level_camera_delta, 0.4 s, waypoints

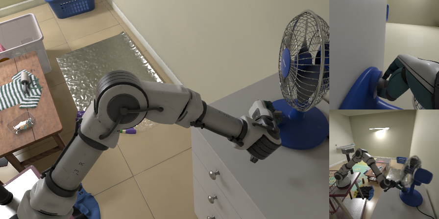R 286 751 610, 76 51 41, -48 0 88, 13, tips 15 26 124, 16 64 125, 6 44 68, -10 41 59. Camera 1751, -7 75 66, 100 9 0

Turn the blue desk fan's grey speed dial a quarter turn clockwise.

R500500503500532500487t504538484i506466483m500500496r500501497
